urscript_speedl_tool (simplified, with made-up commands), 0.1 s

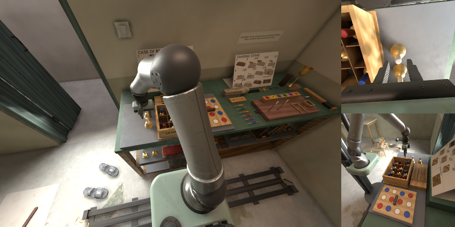R -155 573 445, 0 100 0, -98 0 -18, 40. Camera 702, 0 77 63, 100 0 0

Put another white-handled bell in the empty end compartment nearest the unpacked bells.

speedl(in_tool([0.000, -0.002, 0.059, 0.00, 0.00, 0.00]), a=5)
rq_move(163)
